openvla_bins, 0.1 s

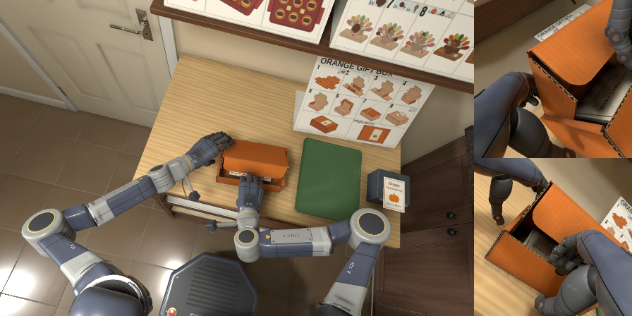R 20 107 913, -4 -1 100, 14 -99 -1, 53, tips 15 12 125, 21 81 126, 4 81 125, -12 82 122, -27 83 109. L -54 -20 956, 41 -8 91, -66 66 35, 86, tips 16 2 124, 21 -102 124, 4 -96 125, -13 -96 122, -28 -97 106. Base. Camera 1876, 9 -35 -93

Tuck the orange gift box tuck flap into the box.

128 129 128 128 128 128 148 128 128 128 128 128 128 128 128 128 128 128 128 128 128 128 128 129 129 128 129 127 190 128 128 128 128 129 128 128 128 128 128 128 128 128 128 128 128 128 128
